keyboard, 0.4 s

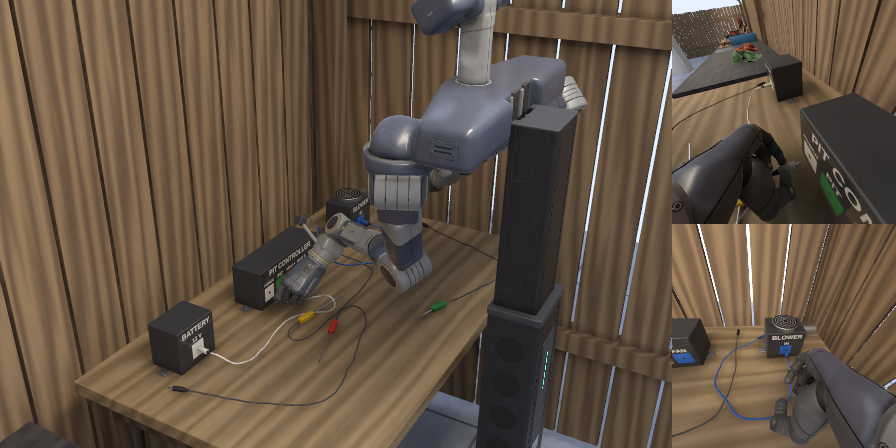R 182 916 1931, -41 88 -23, -48 0 88, 12, tips 17 28 107, 17 66 108, 6 44 74, -10 40 66, -21 39 60. L -145 1018 1636, -40 89 24, 51 0 86, 1, tips 17 -34 106, 18 -56 109, 7 -45 63, -10 -43 56, -22 -42 51. Base. Camera 1048, 0 44 90, 100 1 0

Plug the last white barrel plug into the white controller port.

L> a15 r2 w6 k2 l3 x1
